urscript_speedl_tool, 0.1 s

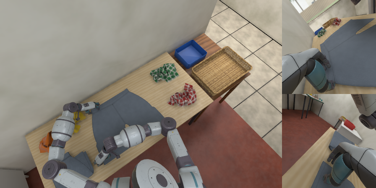R -343 1466 132, 1 100 1, -82 1 -57, 50, tips 21 23 153, 30 93 155, 6 93 154. L -475 1464 546, 5 100 3, -82 6 -56, 50, tips 21 -23 153, 30 -93 155, 6 -93 154. Base. Camera 1500, -3 90 43, 100 4 0

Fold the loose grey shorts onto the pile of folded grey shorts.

speedl(in_tool([-0.002, 0.001, 0.008, 0.00, 0.00, 0.00]), a=5) # right
rq_move(148) # right
set_thumb([0.000, 0.000, 0.000]) # right
set_index([0.000, 0.000, 0.000]) # right
set_middle([0.000, 0.000, 0.000]) # right
speedl(in_tool([0.003, 0.005, 0.006, 0.07, -0.01, 0.02]), a=5) # left
rq_move(148) # left
set_thumb([0.000, 0.000, 0.000]) # left
set_index([0.000, 0.000, 0.000]) # left
set_middle([0.000, 0.000, 0.000]) # left
set_base([0.000, 0.000, 0.00])
